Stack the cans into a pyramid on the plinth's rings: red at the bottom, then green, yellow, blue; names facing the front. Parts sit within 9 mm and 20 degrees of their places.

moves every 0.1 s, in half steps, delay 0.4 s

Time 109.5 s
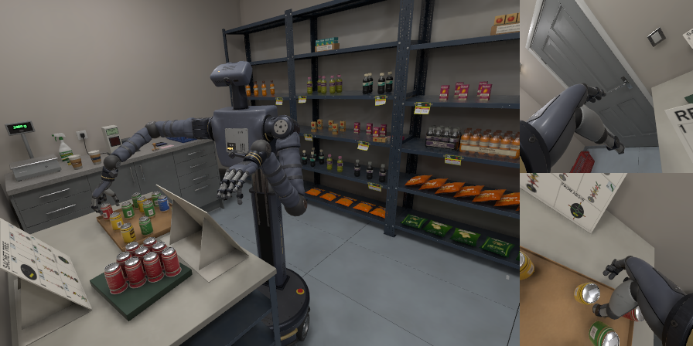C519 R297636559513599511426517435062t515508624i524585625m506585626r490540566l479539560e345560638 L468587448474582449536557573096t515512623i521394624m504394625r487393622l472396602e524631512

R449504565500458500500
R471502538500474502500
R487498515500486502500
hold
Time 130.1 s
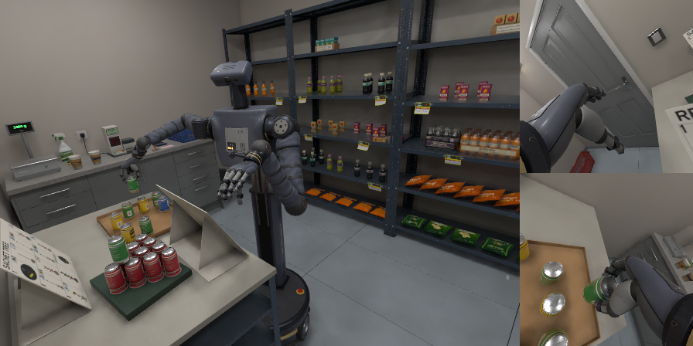C519 R308619610500600500400500491045t515516624i524577625m506577625r491540558l479540553e380557676 L468587448474582449536557573096t515512623i521394624m504394625r487393622l472396602e523630513

R555498371500496500500e408506412
R555498371500496500500t501526494m501487497r500501499e407504396
R555500371500496500500
R557500371500496498500
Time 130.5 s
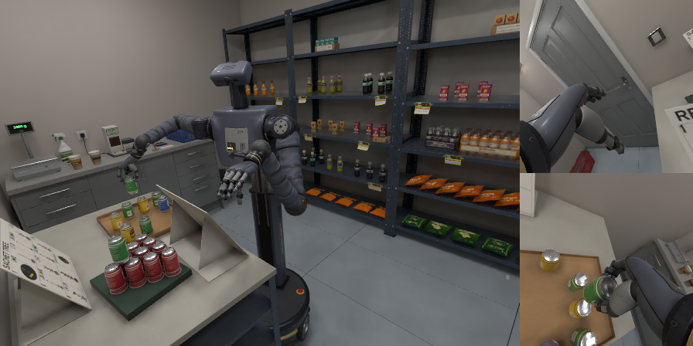C519 R318617586500600500401500488045t515517624i524577625m506577625r490541557l478541552e364559664 L468587448475582449536557573096t515512623i521394624m504394625r487393622l472396602e523631512

R557498371500496498500
R555498371500496500500
R555498371500496500500e464498346
R557498371498496500500e481494347
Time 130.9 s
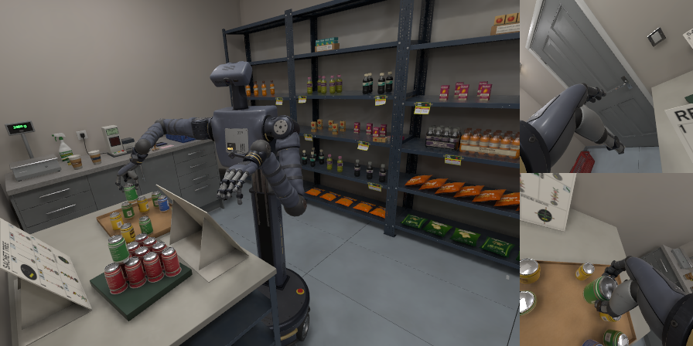C519 R331617555500600500401500485045t515516624i524577625m506577625r490542556l478541551e345559639 L468587448475582449536557573096t515512623i521394624m504394625r487393622l472396602e523631512

R557498371498496500500e495494350
R557498373500496500500
R555496371500496500500
R555498373500496500500
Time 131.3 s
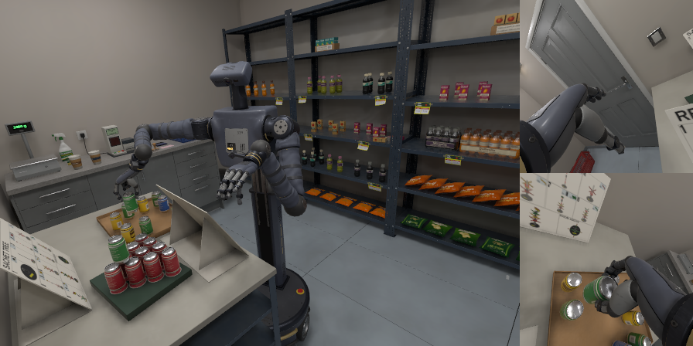C519 R343617527500600500402500482045t515516624i524577625m506577625r490542556l478541551e337559606 L468587448475582449536557573096t515512623i521394624m504394625r487393622l472396602e523630513

R557498373498494500500
R557498373e558500377
R552498378498496500500e563498392
R547498387498496500500e567500404 Le502498502
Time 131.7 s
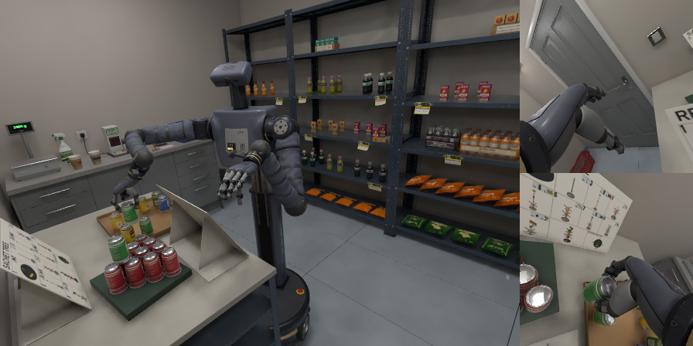C519 R353617502500600501402500480045t515516624i524577625m506577625r490542556l478541551e342560575 L468587448475582449536557573096t515512623i521394624m504394625r487393622l472396602e523631512

R537498416
R521498451498498500500
R506496478
hold
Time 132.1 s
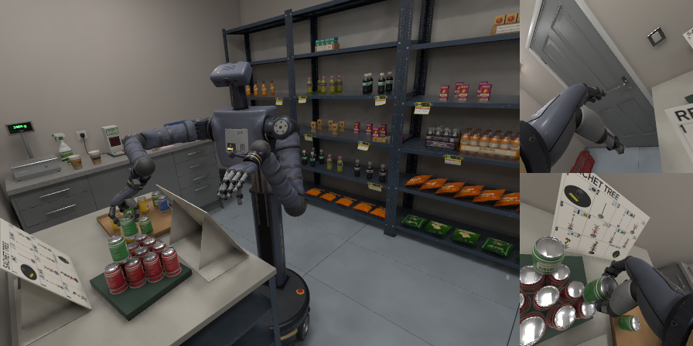C519 R366617473500600501403500477045t515517624i524577625m506577625r490542556l478541551e355560551 L468587448474582449536557573096t515512623i521394624m504394625r487393622l472396602e523630513

hold
hold
R502500500
R502508498
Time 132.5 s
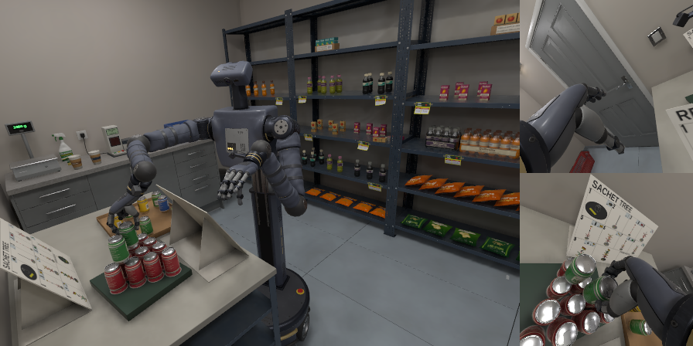C519 R369617466500600500403500476045t515516624i524577625m506577625r490542556l478541551e360561545 L468587448474582449536557573096t515512623i521394624m504394625r487393622l472396602e523631512

R499514496
R499514496
R499510496t502520496i499489498m500490498r500501500
R500508498t501507499i500496499m500496499r500501500
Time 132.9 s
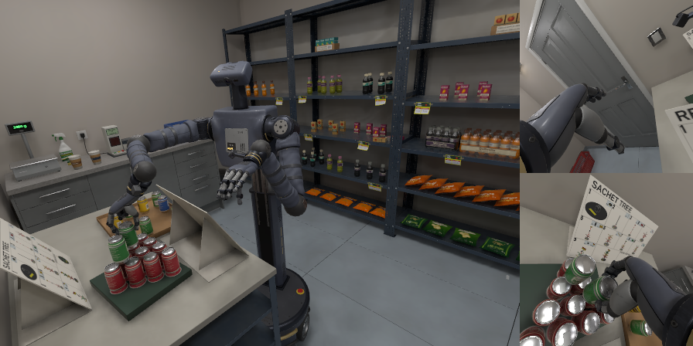C519 R369617466500600500403500476045t515516624i524577625m506577625r490542556l478541551e360561546 L468587448474582449536557573096t515512623i521394624m504394625r487393622l472396602e523631512

R500504500t500499500i500501500m500501500r500499500
R500502502t500498500i500502500m500502500r500499500
Rt500497500i499503500m500503500
Rt500496500i499504500m500504500
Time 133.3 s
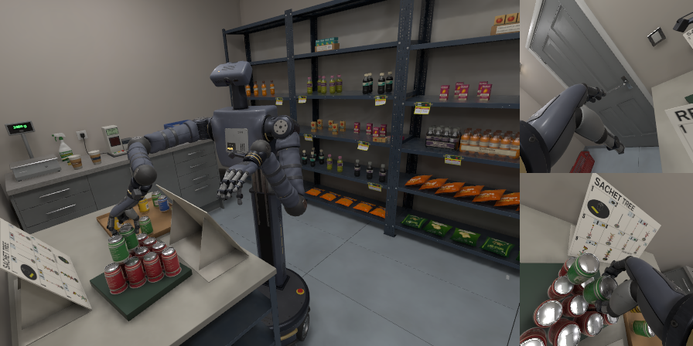C519 R369621465500600500403500476046t515516624i524577625m506577625r490543556l478541551e361563545 L468587448474582449536557573096t515512623i521394624m504394625r487393622l472396602e523631512

Rt500495500i500505500m500505500r500500503l500499501
Rt500497500i500503500m500503500r500499504l500498505
Rt500499500i500501500m500501500r500499507l500499504
R500492500t500498500i500502500m500502500l500499503
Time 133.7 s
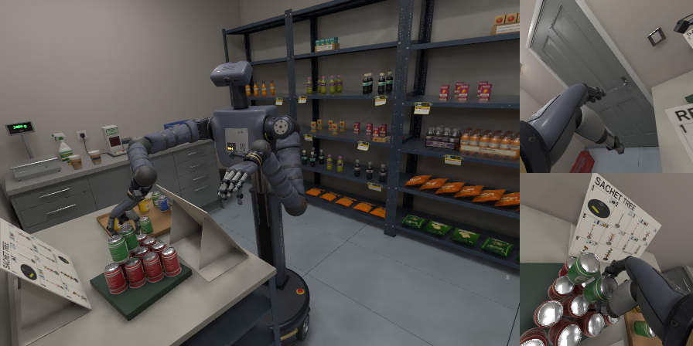C519 R369621465500600500403500476052t515513624i524580625m506580625r490542556l478541551e361563545 L468587448474582449536557573096t515512623i521394624m504394625r487393622l472396602e523631512

R500478500r500499504l500500502
R500458500t500499500r500500502
R500438502r500500502l501500502
R497450515502492500500
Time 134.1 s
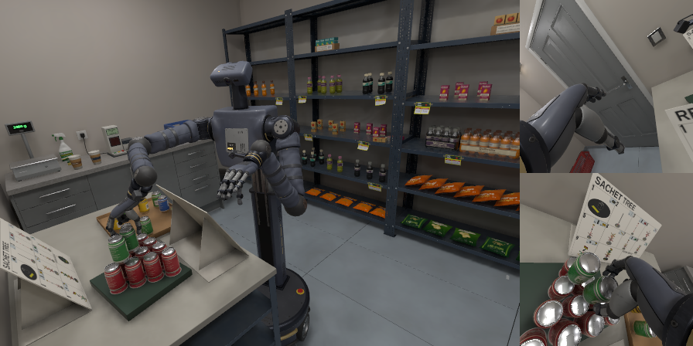C519 R369621465500600500403500476059t515510624i524583625m507583625r490541562l478540555e361563545 L468587448474582449536557573096t515512623i521394624m504394625r487393622l472396602e523631512

R492482532502482500500l500500502e467482539
R481512561500470500500l500500502e444496568
R473530591500456500500e425506606
R468540610500446500500e421512638
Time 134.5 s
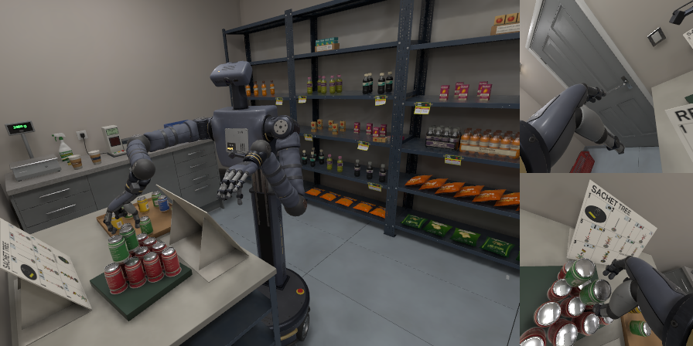C519 R369611465500600500403500475062t515508624i524585625m507585625r490540565l479540557e359558546 L468587448474582449536557573096t515512623i521394624m504394625r487393622l472396602e523631512

R468544618500442500500e433514649
R470542618500442498500
R471542616502442498500
R469544616502440500500
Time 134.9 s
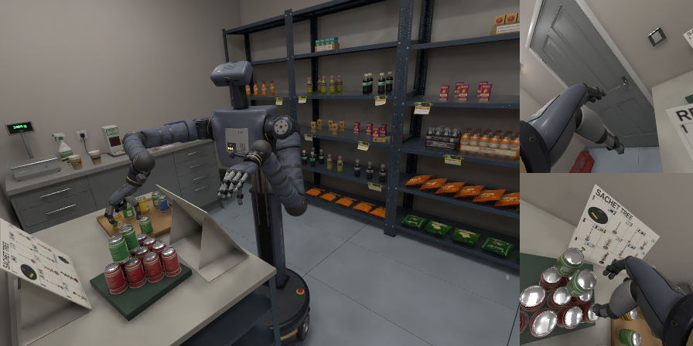C519 R364616483499600500416499446062t515508624i524585625m507585625r490540566l479539560e345559567 L468587448474582449536557573096t515512623i521394624m504394625r487393622l472396602e523631512

R467544616500440500500
R467542616500442498500
R467540614500444500500
R472538595500452500500
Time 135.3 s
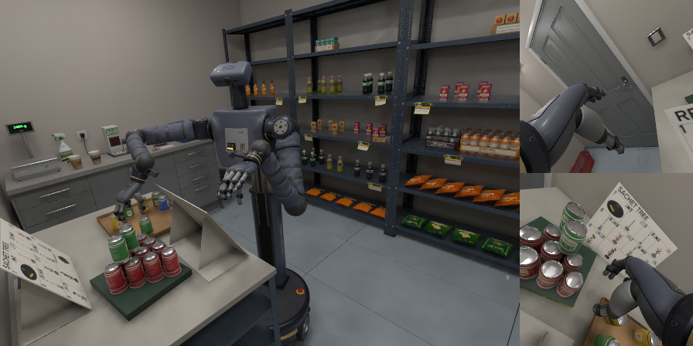C519 R358624505500600500442500418062t515508624i524585625m507585625r490540566l479540560e337562602 L468587448474582449536557573096t515512623i521394624m504394625r487393622l472396602e523631512

R479532569500462500500
R488528541500476500500
R493526518
R499520504502496500500
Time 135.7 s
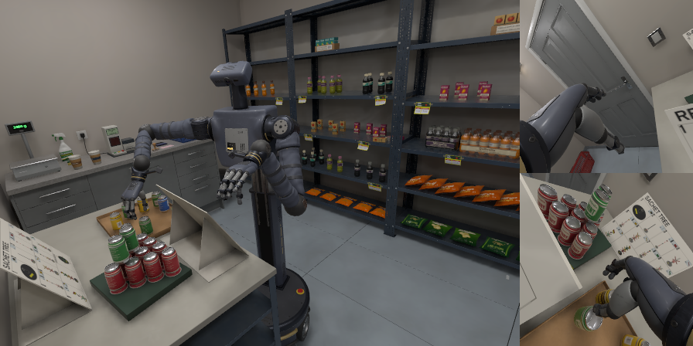C519 R351633530500600500481500402062t515508624i524585625m507585625r490540566l479540560e342561632 L468587448474582449536557573096t515512623i521394624m504394625r487393622l472396602e523631512

hold
hold
hold
hold
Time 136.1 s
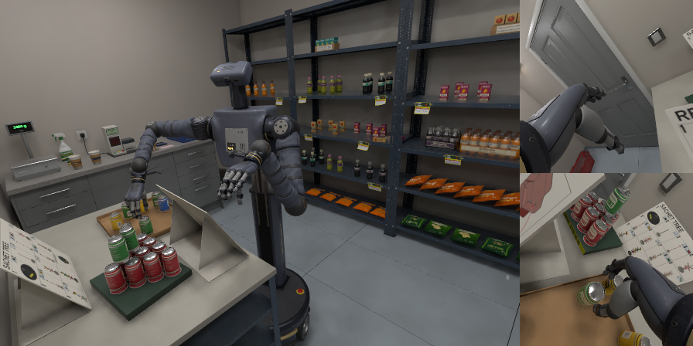C519 R349639538500600500496500400062t515508624i524585625m507585625r490540566l479540560e344561636 L468587448474582449536557573096t515512623i521394624m504394625r487393622l472396602e523631512

R500500500
R500500498
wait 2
R502504500
R502522500
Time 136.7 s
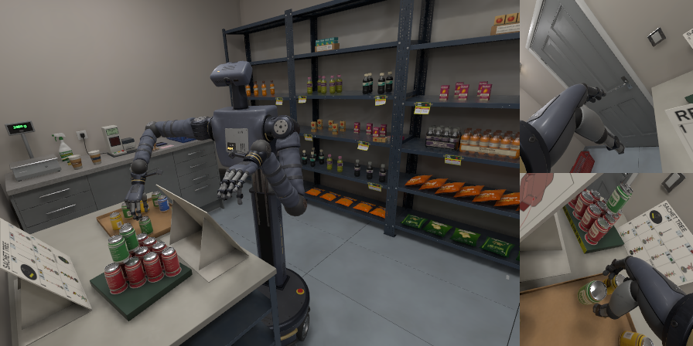C519 R349639538500600500496500400062t515508624i524585625m507585625r490540566l479540560e344561636 L468587448474582449536557573096t515512623i521394624m504394625r487393622l472396602e523631512

R500542502t500501500i500499500m500499500
R500546500
R500538500t500504500i500496500m500496500
R500522500t500512500i500488500m500488500
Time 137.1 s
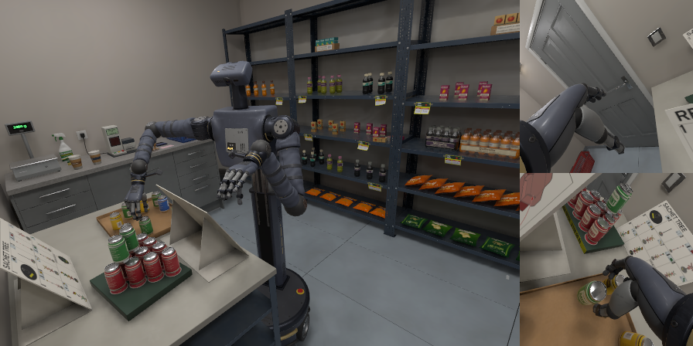C519 R349640537500600500496500400062t515508624i524585625m507585625r490540566l479540560e343561635 L468587448474582449536557573096t515512623i521394624m504394625r487393622l472396602e523631512

R500510502t500512500i500488500m500488500
Rt500511500i500489500m500489500
Rt501504499i499498499m500498499
R500502500t502515498i499494499m500495498r500500498l500500498
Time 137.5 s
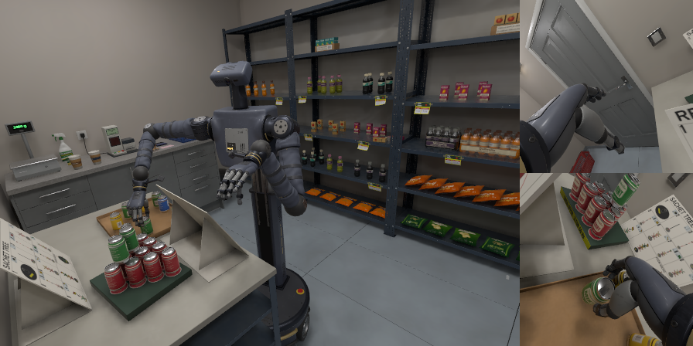C519 R349649537500600500496500400057t515511624i524583625m507582625r490540566l479540560e342562631 L468587448474582449536557573096t515512623i521394624m504394625r487393622l472396602e523631512

Rt503525495i498490498m499490496r500500497
Rt503527494i499488498m499488496l501500497
Rt503528494i499486497m499487496r500500497
R500492500i499485497r500500497l501501498
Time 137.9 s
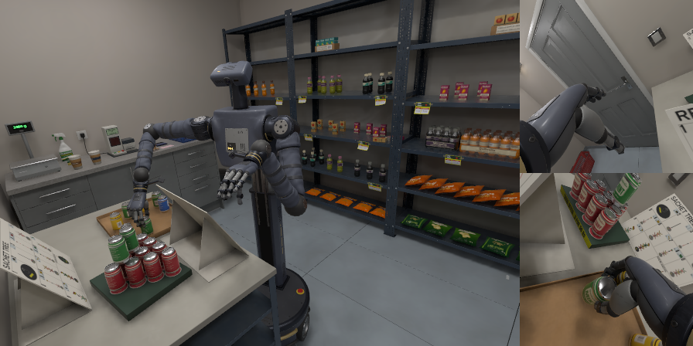C519 R349649537500600500496500400047t514514625i524577626m507576626r490540565l479540560e342562631 L468587448474582449536557573096t515512623i521394624m504394625r487393622l472396602e523631512

R500480500l500500498
R501450494500502500500r499500497l500500498
R505414485
R517396462t502527494r500501497l500501498
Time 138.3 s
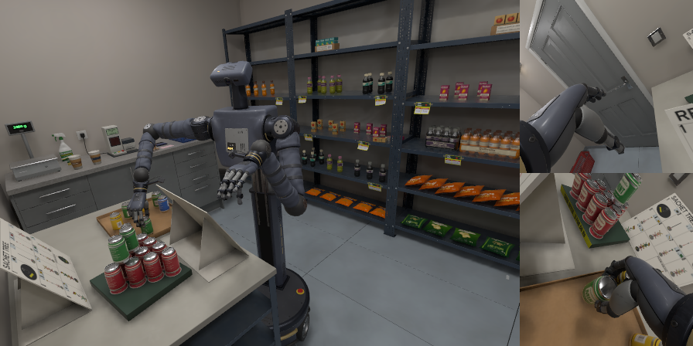C519 R349649538500600500496500400045t515516624i524576625m506576625r491540562l479540556e342562632 L468587448474582449536557573096t515512623i521394624m504394625r487393622l472396602e523631512

R528402435500502500500
R536412414500504500500e474492428
R540420401500504500500r499501498l500501498e472486406
R539424397500504500500e480484394
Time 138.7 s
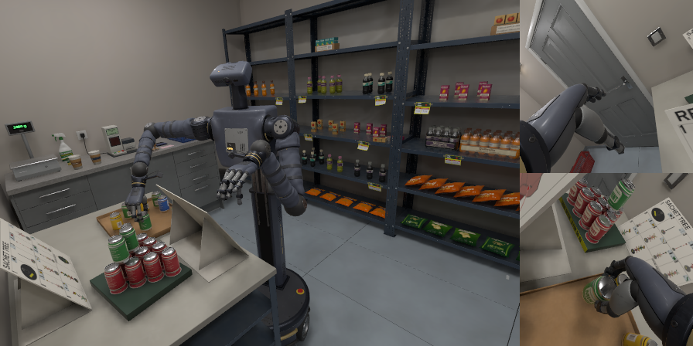C519 R349636535500600500495500400045t515516624i524576625m506575625r490540559l479540554e343561633 L468587448474582449536557573096t515512623i521394624m504394625r487393622l472396602e523631512

R541426398500504500500e485478393
R542424400498504500500
R542424400498504500500
R541424398500506500500
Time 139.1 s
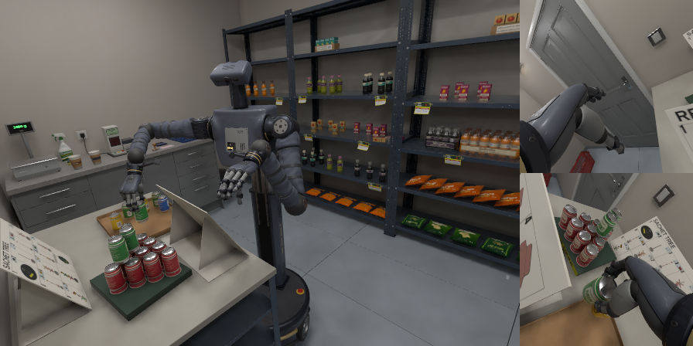C519 R357618516500600500493500400045t515516624i524576625m506575625r490542557l478541552e338558615 L468587448475582449536557573096t515512623i521394624m504394625r487393622l472396602e524630513

R541424398
R541424398498504500500e530460392
R541424398498504500500e539456397
R542428400498504502500e548460399
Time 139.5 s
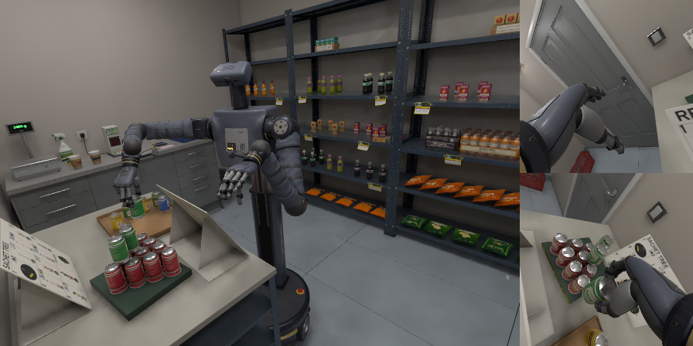C519 R367600492500600500489500401045t515516624i524576625m506575625r490542556l478542551e338552590 L468587448475582449536557573096t515512623i521394624m504394625r487393622l472396602e523631512

R541438405498504502500e555466404
R535468418498504500500e550480421
R525510438500504500500
R513552463500506500500
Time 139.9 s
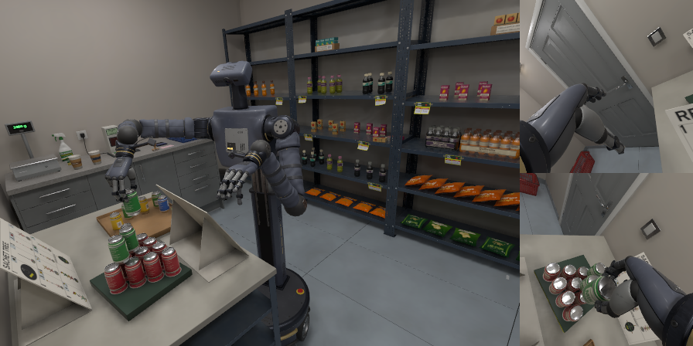C519 R375586472500600500487501401045t515516624i524576625m506575625r490542556l478542551e347544567 L468587448475582449536557573096t515512623i521394624m504394625r487393622l472396602e523631512

R503580485
R498594498498504500500
R498596502e492542502
R501592504e496536499
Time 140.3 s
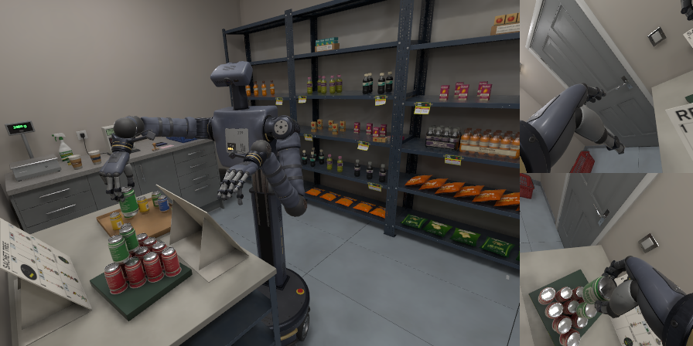C519 R382583456500600501484501401045t515516624i524576625m506575625r490542556l478542551e355543554 L468587448474582449536557574096t515512623i521394624m504394625r487393622l472396602e523631512

R500588502
R502570502
R500542500
R500518500
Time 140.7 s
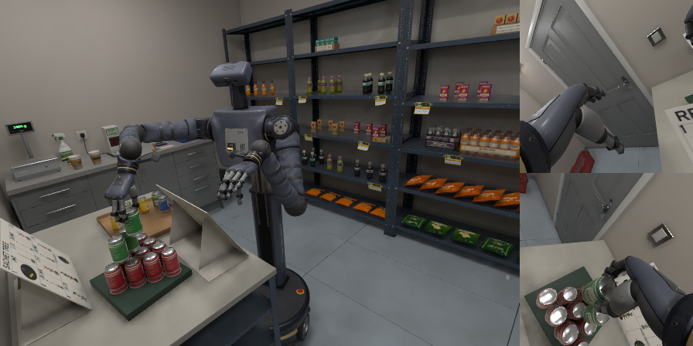C519 R382606455500600500481500402045t515516624i524576625m506575625r490542556l478542551e354552553 L468587448474582449536557573096t515512623i521394624m504394625r487393622l472396602e523630512

R500506502
hold
hold
hold
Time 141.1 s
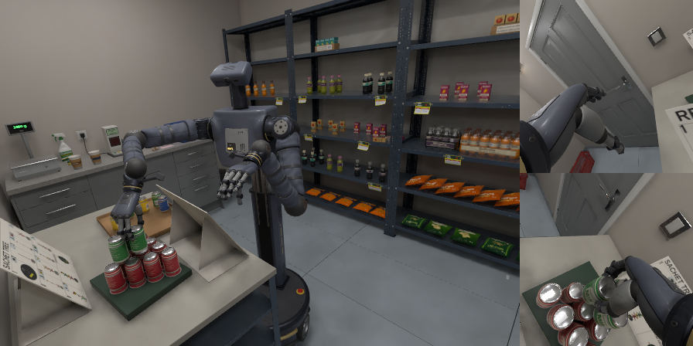C519 R382616455500600500481500402045t515516624i524576625m506575625r490542556l478542551e354558553 L468587448474582449536557574096t515512623i521394624m504394625r487393622l472396602e523631512

R496506501
R494514501
R494514501
R496510501t501521496i499489498m500491498r500501500
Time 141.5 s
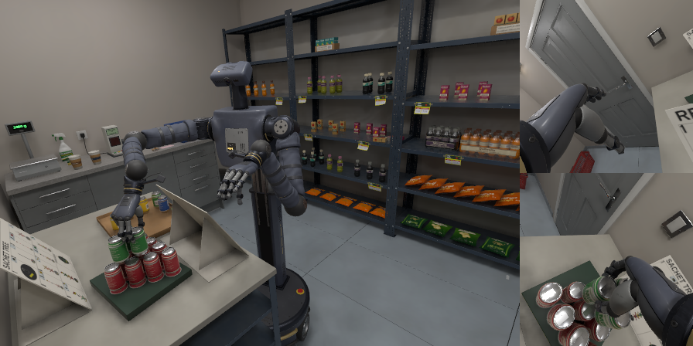C519 R382617455500600500481500402045t515516624i524576625m506575625r490542556l478542551e354558553 L468587448474582449536557573096t515512623i521394624m504394625r487393622l472396602e523631512

R498508500t500507499i500496499m500497499
R500506502t500499500i500501500m500501500r500499500
Rt500498500i500502500m500502500r500499500
Rt500497500i500503500m500503500
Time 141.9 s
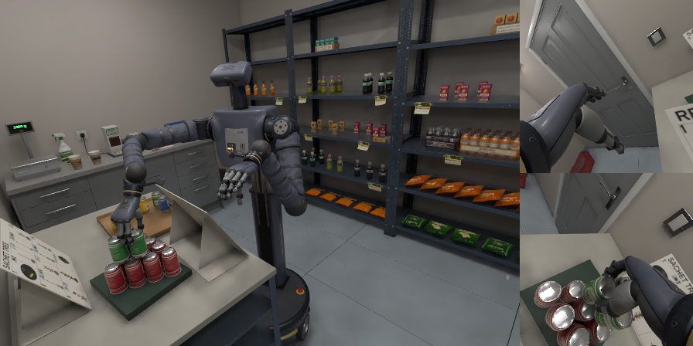C519 R381620455500600500481500402045t515516624i524576625m506575625r490542556l478542551e354559553 L468587448474582449536557573096t515512623i521394624m504394625r487393622l472396602e523631512

R500502500t500496500i500504500m500504500
R500502500t501496500i500505500m500505500r500498502l501498502
Rt501498500r500499506l501498505
Rr500499505l500499504
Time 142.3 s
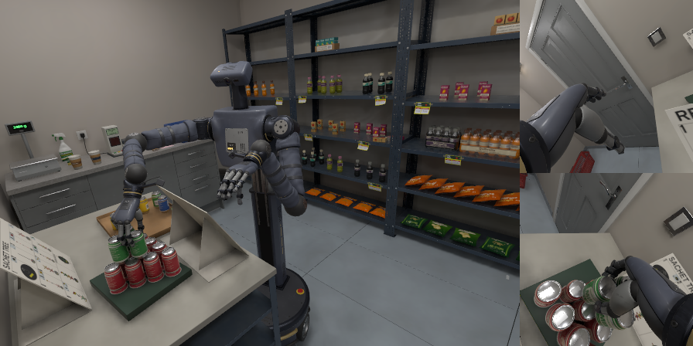C519 R381620455500600500481500402051t514513624i524579625m506579625r490541556l478542551e354560553 L468587448474582449536557573096t515512623i521394624m504394625r487393622l472396602e523631512

Rl500499503
R500500502r500501504l500500502
hold
Rr500501503l501500502
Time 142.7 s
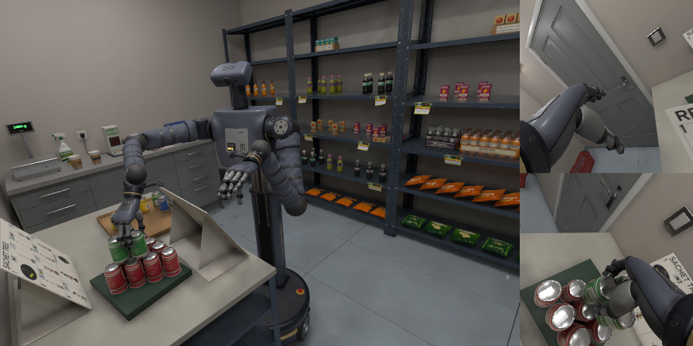C519 R381621455500600500481500402058t515510624i524583625m506583625r490540561l478540555e354560553 L468587448474582449536557573096t515512623i521394624m504394625r487393622l472396602e523631512

Rr500500502
Rl500500502
R500492500t500498500i500502500m500502500l500500502
R500478502
